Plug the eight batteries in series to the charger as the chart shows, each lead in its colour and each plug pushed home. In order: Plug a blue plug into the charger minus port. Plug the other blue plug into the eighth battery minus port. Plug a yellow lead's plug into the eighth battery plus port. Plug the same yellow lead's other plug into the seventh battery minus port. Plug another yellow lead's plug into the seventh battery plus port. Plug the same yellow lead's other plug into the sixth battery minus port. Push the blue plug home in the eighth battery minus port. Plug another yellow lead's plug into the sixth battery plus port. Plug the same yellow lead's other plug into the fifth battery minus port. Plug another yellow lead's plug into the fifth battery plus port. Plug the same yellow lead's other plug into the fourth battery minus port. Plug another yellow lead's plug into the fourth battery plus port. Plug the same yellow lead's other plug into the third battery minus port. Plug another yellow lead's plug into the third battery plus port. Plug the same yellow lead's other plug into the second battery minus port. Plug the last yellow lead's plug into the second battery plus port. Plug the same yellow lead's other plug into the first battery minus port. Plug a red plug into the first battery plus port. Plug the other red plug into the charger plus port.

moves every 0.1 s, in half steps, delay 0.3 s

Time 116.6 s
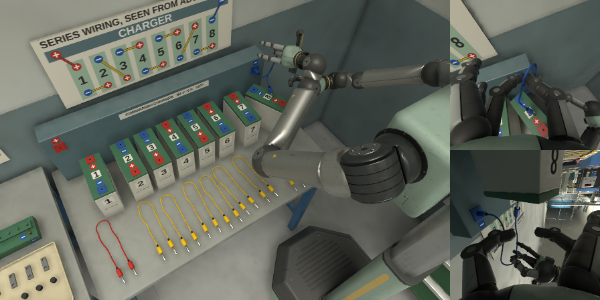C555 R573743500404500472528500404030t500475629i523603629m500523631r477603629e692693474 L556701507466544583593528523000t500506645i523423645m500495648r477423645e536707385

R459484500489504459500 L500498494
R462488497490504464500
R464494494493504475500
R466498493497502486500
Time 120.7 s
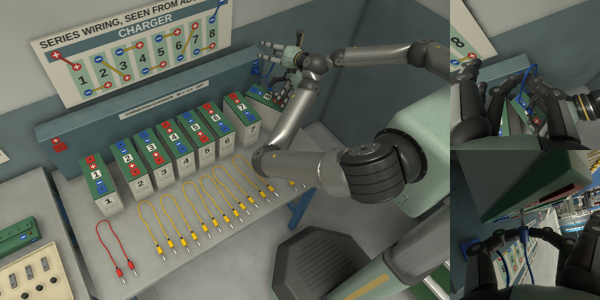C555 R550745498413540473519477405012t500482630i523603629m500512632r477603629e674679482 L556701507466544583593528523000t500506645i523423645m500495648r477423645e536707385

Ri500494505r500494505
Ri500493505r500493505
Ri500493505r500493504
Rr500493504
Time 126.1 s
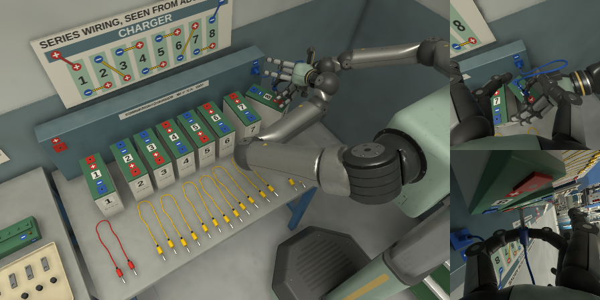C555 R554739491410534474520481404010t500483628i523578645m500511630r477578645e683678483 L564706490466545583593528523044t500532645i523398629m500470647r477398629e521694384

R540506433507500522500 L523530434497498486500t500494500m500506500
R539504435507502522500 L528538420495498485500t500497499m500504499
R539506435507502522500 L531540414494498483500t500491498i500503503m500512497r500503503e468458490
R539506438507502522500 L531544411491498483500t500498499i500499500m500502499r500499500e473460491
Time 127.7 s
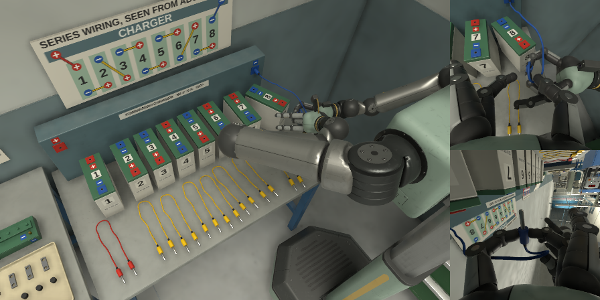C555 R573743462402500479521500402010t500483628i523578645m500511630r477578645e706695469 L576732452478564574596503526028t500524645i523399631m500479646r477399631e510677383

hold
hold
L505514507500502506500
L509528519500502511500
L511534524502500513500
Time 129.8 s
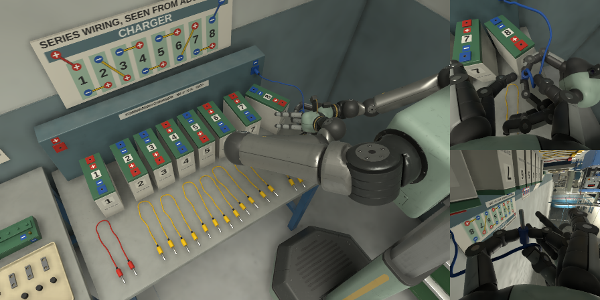C555 R574743462402499478522501402010t500483628i523578645m500511630r477578645e705695469 L576740460476562575597507525028t500524644i523399631m500479646r477399631e515688380

L499506499m500505500
Lt500496500m500505500
Lt500496500m500505500
Lm500505500
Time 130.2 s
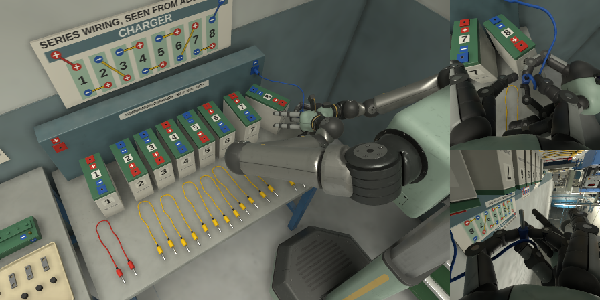C555 R574743462402498478522501402010t500483628i523578645m500511630r477578644e705695469 L576742461476562575596506526023t500522644i523400632m500482646r477399631e515691378

Lt500496500m500505500
Lt500496501m500500499
Lt500497499m500506497r500499499
Lt500489496i500500499m500520491r500501501
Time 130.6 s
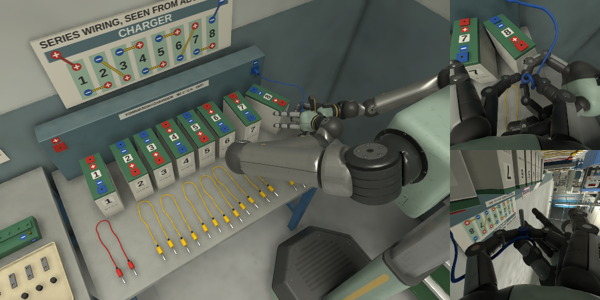C555 R574743462402498479521501402010t500483628i523578645m500511630r477578644e705695469 L576742461476562574596506526014t500518644i523400632m500487647r477399631e515691378

Lt500481491i500503502m500531484r500504504
Lt500479489i500506504m500534480r500507506
Li500505504r500508506
Li500503502
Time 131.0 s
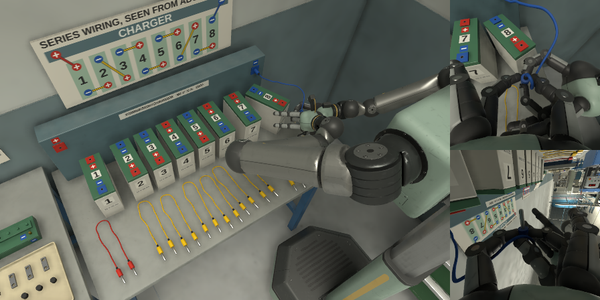C555 R574743462402499479521501402010t500483628i523578645m500511630r477578644e705695469 L576742461475562574596507526011t500516645i523401632m500488646r477399631e515690379

Lt500480490i500501501r500506504
Li500501501r500506504
Li500502501r500507504
hold
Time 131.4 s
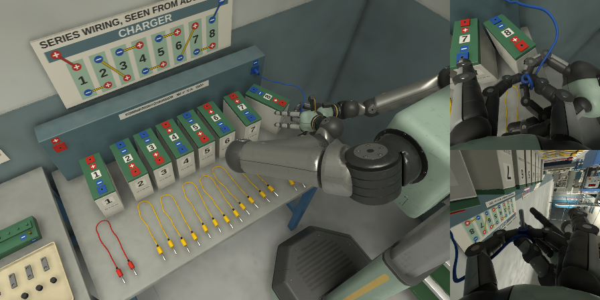C555 R574743462402499479521501402010t500483628i523578645m500511630r477578644e706695469 L576742461475562574596507526009t500515644i523409639m500489646r477407637e515690379

hold
Rt500508497i500502499m500487493r500501500 Lr500504502
Rt500502499i500512494m500496497r500510495 Li500496497r500505502
Rt500495501i500520488m500506500r500515492
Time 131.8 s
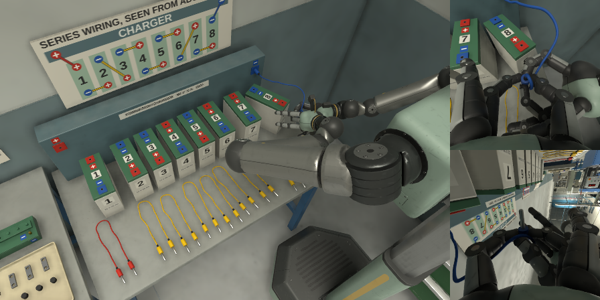C555 R574743462402499479521501402010t500483628i523578645m500511630r477578644e706695469 L576742461475562575596507526009t500515644i523414642m500489646r477415642e515690379

Rt500493502i500516490m500510501r500514492 Lr500504502
Rt500493502i500512491m500510501r500511493
Rt500494501i500509492r500508494
Rt500495500m500503500r500509492
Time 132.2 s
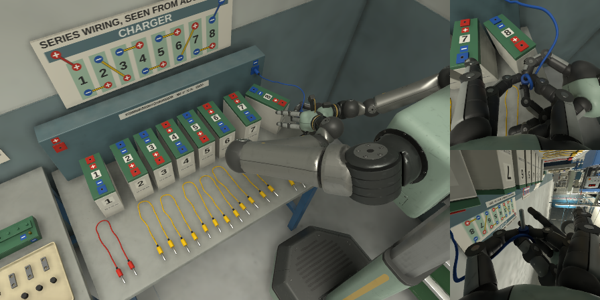C555 R574743462402499479521501402012t500483628i523587641m500513630r477586641e706695469 L576742461475562574596507526009t500515644i523416643m500489646r477420644e515690379

Rr500510491
Rm500499500r500510491
Rt500499500i500501500
Rr500504496 L500498497
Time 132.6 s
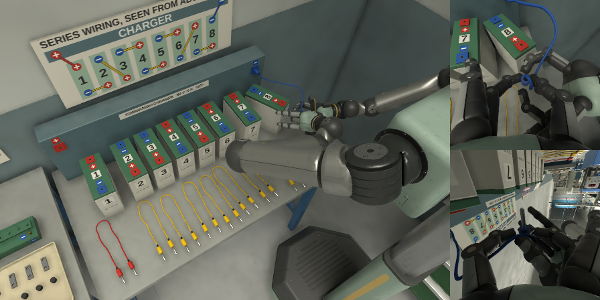C555 R573743462402499479521501402028t500476629i523601630m500522631r477599632e705695469 L576742461475562574596507526008t500515644i523417643m500489646r477421645e515690379

Rt500501500
Rt500502500 Lt500485494m500525487r500502500
Rt500503500 Lt500492497i500496497m500517493r500503501
R513498501r500499501 Lm500516493r500501500
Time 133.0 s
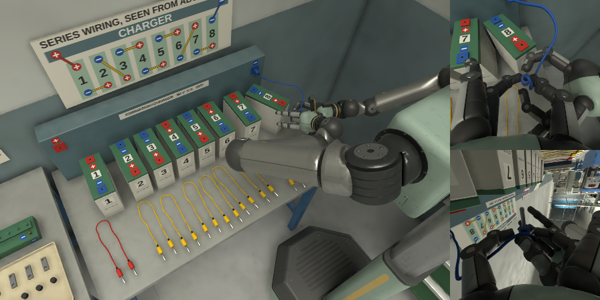C555 R573743462402500479521501402030t500474629i523604628m500521631r477609623e706695469 L576742461475562574596508526008t500515644i523417643m500489646r477422645e515689380

R536498506t500502500r500494506 Li500495497
R554498509t500501500m500499500r500494506 Lm500516493
R566494512499500499500t500502499i500499501m500496498r500494506
R564486513492500488500t500504498i500495504m500493497r500494505 L499488501t500488495m500519491r500499500
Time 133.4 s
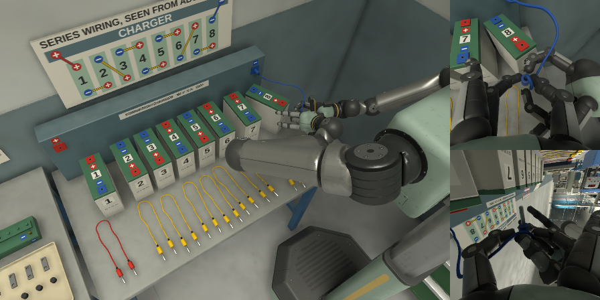C555 R575743462402500479521500402027t500476629i523603629m500521631r477609623e706694469 L575742461475562575596508526010t500516644i523417644m500489646r477424646e515689380

R553478511482500472500t500501500i500500499m500499500r500499501e549436512 L495472509t500486494m500522489
R543474510477500465500i500501499m500502501 L488462522t500483493m500524487
R536476509477502465500t500501499 L477462539t500480491m500526485
R537478507477504465500 L467464551500500503500t500477489m500529482
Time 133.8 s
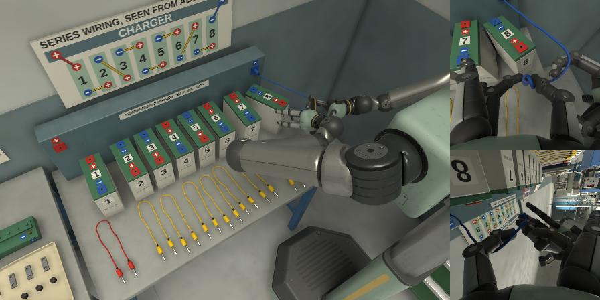C555 R588741465403505478521495402022t500478629i523600632m500517629r477601630e716689468 L576740462475562575596507526010t500518645i523413641m500490646r477423645e515690380

R541480505479506464500t500503496 L458470560t500476489m500529482
R544480505477506463500t500504496 L452478570500502503500
R543480507476508461500t500504496 L449486576499502501500t500482492m500520488
R541484508476512458500 L444488584499500501500
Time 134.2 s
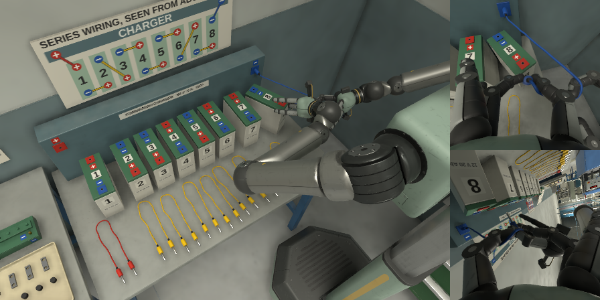C555 R594736467406525477516473405028t500475631i523603629m500520630r477603629e725675470 L572733473475562574596508526001t500516644i523413641m500497643r477422645e521704370

R543488510476514456500t500502499 L443486591t500503502i500485488m500492505r500475484
R546492510477516454500 L441486593500500503500t500500502m500496505
R547494511477518454500t500500501 L442488586t500499502
R546494510480520454500 L441490573500502500500t500497501
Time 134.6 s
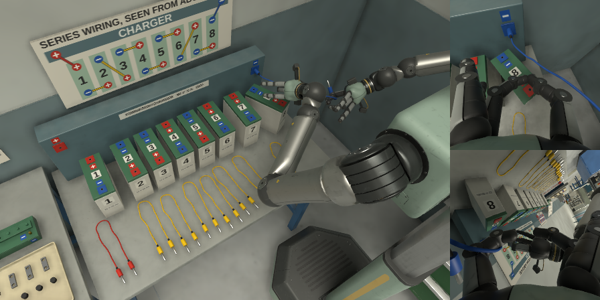C555 R604733469415547477499454411024t500479627i523602629m500520631r477603629e732665469 L562730491475563574596510525000t500512643i523412641m500500642r477422645e540719367

R547494508481522455500t500499501 L437498548500502500500t500496500
R546492510484524455500t500499501 L431510515t500495500
R544494508484526455500t500499501 L436520493t500494500
R543494507486526457500 L451522485t500494497i500497497m500510495r500501500
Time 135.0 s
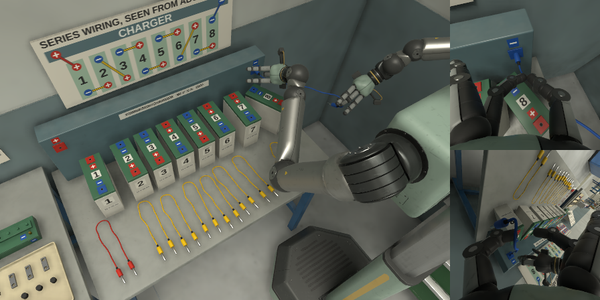C555 R615733472432570478470445422024t500479628i523602629m500520631r477603629e733659469 L549728509475563573596511524000t500512645i523402633m500496647r477398630e550718379

R543496507490528458500e471480522 L470518486t500485492i500499499m500523487r500503503e490502488
R541496508493528461500 Lt500478487i500503502m500533478r500506505
R534496507494524465500 L496500496t500478487i500505504m500533478r500506505
R526498505496518475500 Lt500479488i500505504m500532478r500506505
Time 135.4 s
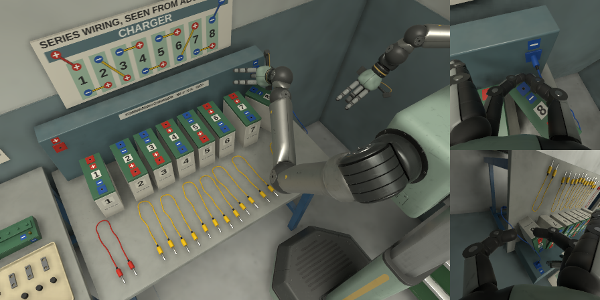C555 R625733474453586480439452437024t500478629i523602629m500520631r477603629e731655472 L537732508475563573596511524000t500509645i523402633m500495647r477399630e551719378

R516498501498510485500 Li500503502r500506505
R507498498500504492500 Li500502502r500507505
Li500502501
L500498497i500502501
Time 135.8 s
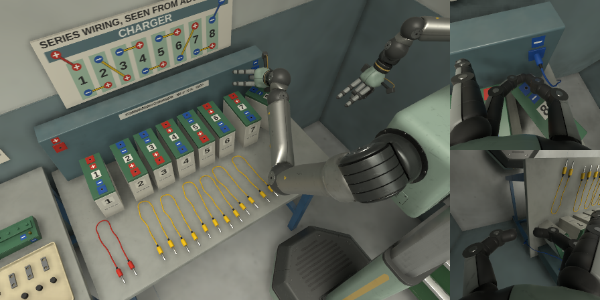C555 R633733476470594483420465451025t500478629i523602629m500520631r477603629e726652475 L536733508475563573596511524000t500508644i523408638m500497646r477405635e549719377

Lr500504502
Lr500504502
Lr500504502
R497500494 L497498497r500505503
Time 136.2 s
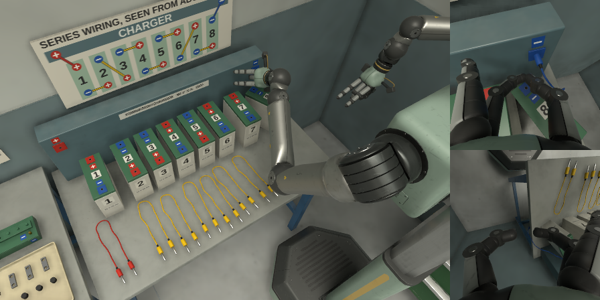C555 R633733476472594483419467451025t500478629i523602629m500520631r477603629e725652476 L537733508474563573596511524000t500508644i523414642m500497646r477411640e549719377

Lr500505503
Lr500504502
hold
hold
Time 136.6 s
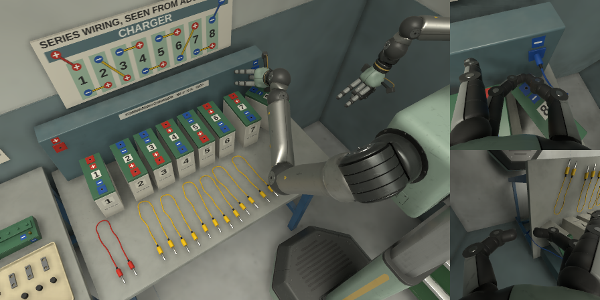C555 R633733476472594483419467451025t500478629i523602629m500520631r477603629e725652476 L536733508474563573596511524000t500508644i523416643m500497646r477416643e549719377

Lr500501500
Lr500502501
hold
Lr500502501
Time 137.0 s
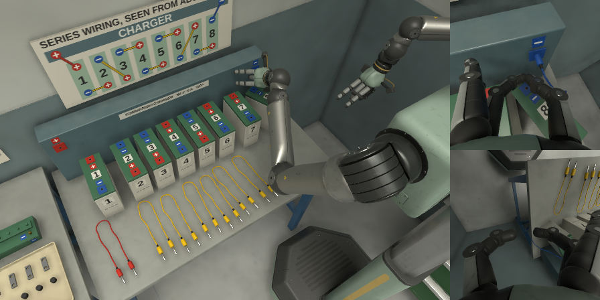C555 R633733476472594483419467451025t500478629i523602629m500520631r477603629e725652476 L536733508474563573596511524000t500508644i523416643m500497646r477420644e549719377

hold
Lr500501500
hold
hold
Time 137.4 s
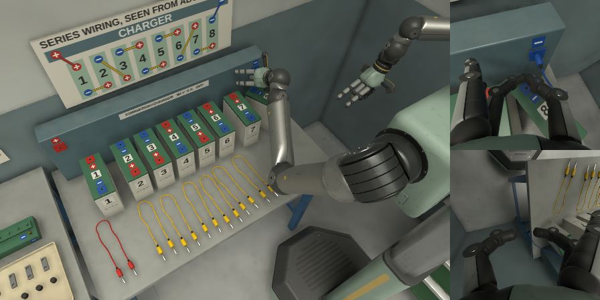C555 R633733476472594483419467451025t500478629i523602629m500520631r477603629e725652476 L536733508474563573596511524000t500508644i523416643m500497646r477422645e549719377

hold
hold
hold
hold
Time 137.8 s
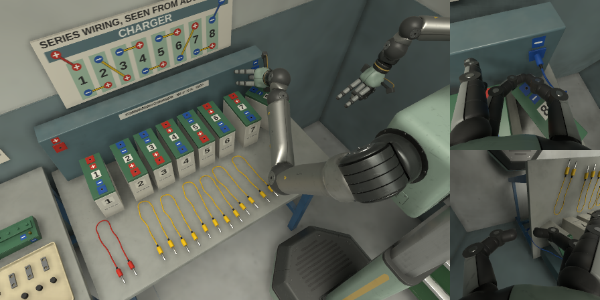C555 R633733476472594483419467451025t500478629i523602629m500520631r477603629e725652476 L536733508474563573596511524000t500508644i523416643m500497646r477423645e549719377

hold
hold
hold
hold
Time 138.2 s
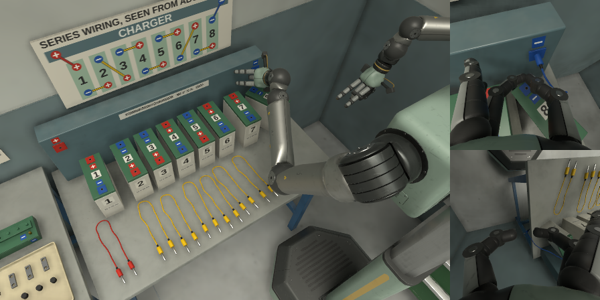C555 R633733476472594483419467451025t500478629i523602629m500520631r477603629e725652476 L536733508474563573596511524000t500508644i523416643m500497646r477423645e549719377

hold
hold
hold
hold
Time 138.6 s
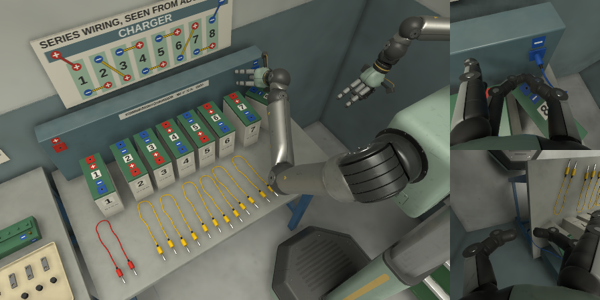C555 R633733476472594483419467451025t500478629i523602629m500520631r477603629e725652476 L536733508474563573596511524000t500508644i523416643m500497646r477423645e549719377

hold
hold
hold
hold
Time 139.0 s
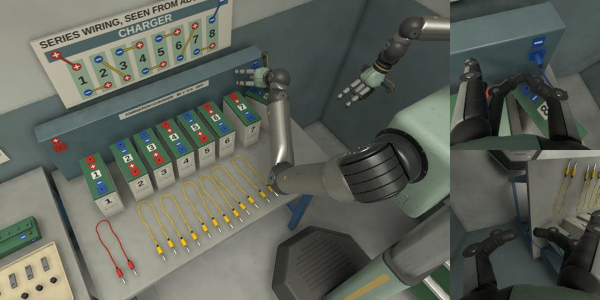C555 R633733476472594483419467451025t500478629i523602629m500520631r477603629e725652476 L536733508474563573596511524000t500508644i523416643m500497646r477423645e549719377

hold
hold
hold
hold
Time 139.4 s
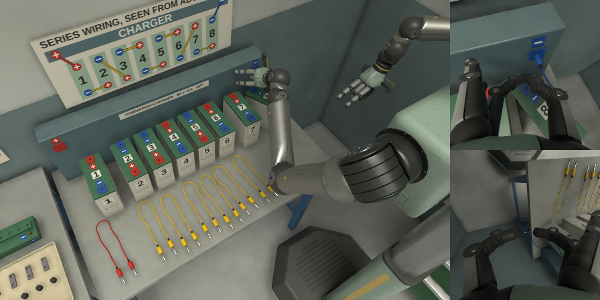C555 R633733476472594483419467451025t500478629i523602629m500520631r477603629e725652476 L536733508474563573596511524000t500508644i523416643m500497646r477423645e549719377

hold
hold
hold
hold
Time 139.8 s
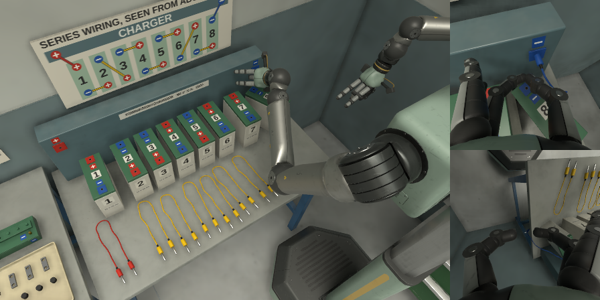C555 R633733476472594483419467451025t500478629i523602629m500520631r477603629e725652476 L536733508474563573596511524000t500508644i523416643m500497646r477423645e549719377

hold
hold
R478496507503500500500t500497500m500503500 L502488477
R455496516507498501500 L507478454
R434496521511496502500m500502500 L506478437
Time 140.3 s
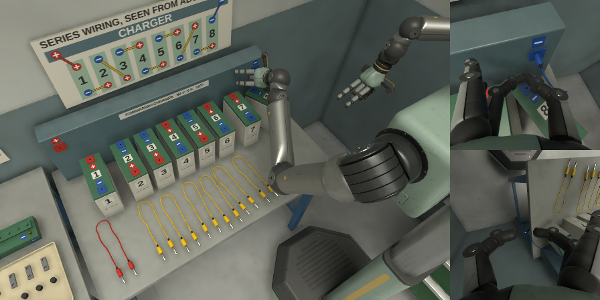C555 R633733476472594483419467451025t500478629i523602629m500520631r477603629e725652476 L536733508474563573596511524000t500508644i523416643m500497646r477423645e549719377

R420496527514496505500 L507482428m500531479
R415494530514494505500 L507500419503502500500t500488493m500520487r500493497
R413496532516494504500e422498526 L505518412503504500500t500505499i500490493m500497497r500484491e508528415
R413496532516496504500e420496524 L503532408503506500500t500516500i500485489m500481500r500484491e509524405
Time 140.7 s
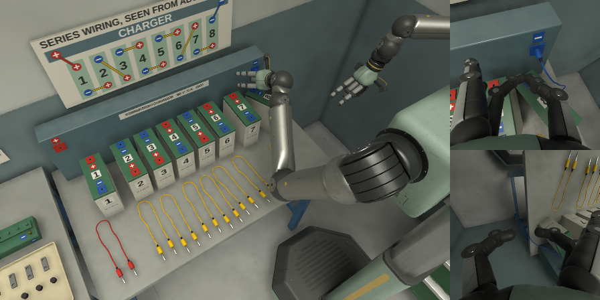C555 R625733479471595487420468449029t500476629i523602629m500523631r477603629e717652480 L538730500475563574596511524000t500508644i523416643m500497646r477423645e550722371

R411494532516496504500e420498519 L503540408504506498500t500517501i500485489m500479501r500487491
R411494532516496504500e418502514 L508544409504506498500t500515501r500487490
R412496533516494504500e423498510 L514544412506506500500t500509501
R415496533516494504500 L525544417506506500500
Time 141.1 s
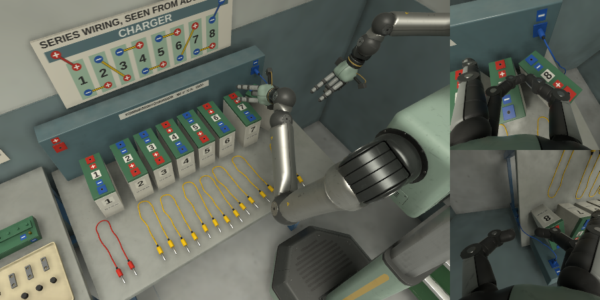C555 R606732487469595496423472442030t500475629i523602629m500523631r477603629e701652486 L539732482477561575597510522001t500511644i523412641m500493644r477410639e551728353

R415494533516496504500 L538546421503508500500i500497497
R413496532516496504500 L553546431503508500500i500496497
R415496533517496502500 L564544442506506500500
R415496533517494502500 L576544453506506500500e533492444
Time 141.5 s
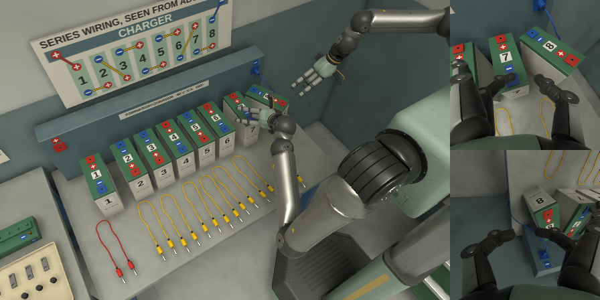C555 R584732496466594506427477436030t500475629i523602629m500523631r477603629e679652488 L543743461481559579598509517033t500526645i523404635m500475646r477398630e555728324

R415496533516494504500 L581540463506506500500i500496497e538496459
R416496532516496504500 L584538468504506498500i500496496e545498469
R420498530516496501500 L588538470504506498500e551498474
R436510525513496501500 L587536471504504501500e550498478
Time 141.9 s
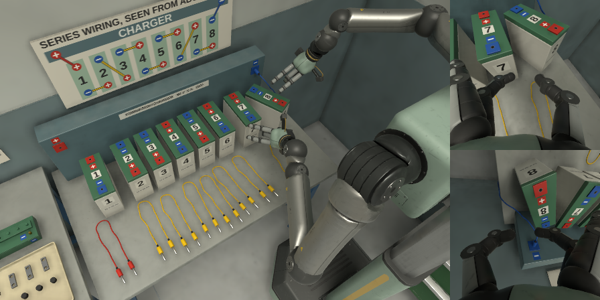C555 R568731502465593514429483431030t500475629i523602629m500523631r477603629e666651487 L555752450485556581599508512034t500526645i523402633m500475646r477398629e560727313

R451522520509498502500 L581534474504504501500e545498481
R472530515 L564528481503504500500
R483530509 L548518487
R493520505 L527510492501502499500
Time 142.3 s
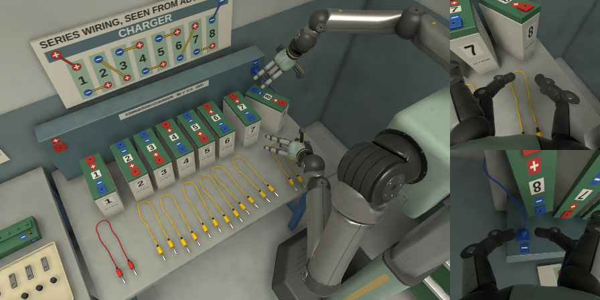C555 R551732510463590522432490428030t500475629i523602629m500523631r477603629e649651482 L573760444489554583599507509034t500526645i523398630m500475646r477398629e570726306

L508502497
hold
hold
hold
